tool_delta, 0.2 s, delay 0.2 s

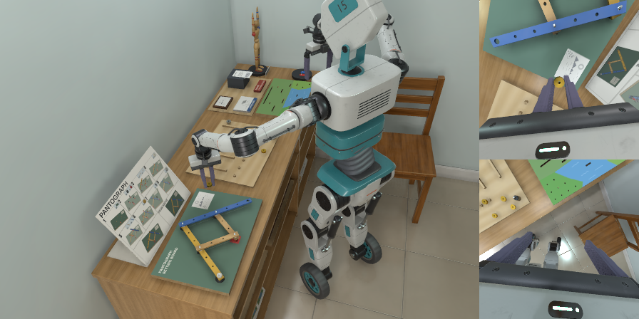R 311 1012 1778, 0 100 0, 85 0 53, 128. L -233 1238 1263, 0 100 0, -96 0 -29, 24. Base. Camera 1344, -5 66 75, 100 8 0

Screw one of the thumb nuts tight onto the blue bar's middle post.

R500500500500500500500 L596511503501500460492 B500500500
